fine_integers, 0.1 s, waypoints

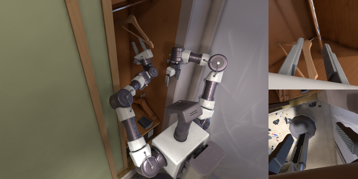R 409 -334 727, 0 0 -100, 0 -100 0, 104. L 613 -172 1029, 77 -13 62, -60 -49 63, 44. Camera -200 493 1657, 55 -43 -71, -63 -78 -2
40854,-33365,72677,-31391,3,30,10399,61311,-17210,102885,9841,4011,18664,4440

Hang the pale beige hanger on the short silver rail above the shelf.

40896,-33351,72656,-31405,9,4,10400,60604,-15860,103085,9451,4153,18866,4440
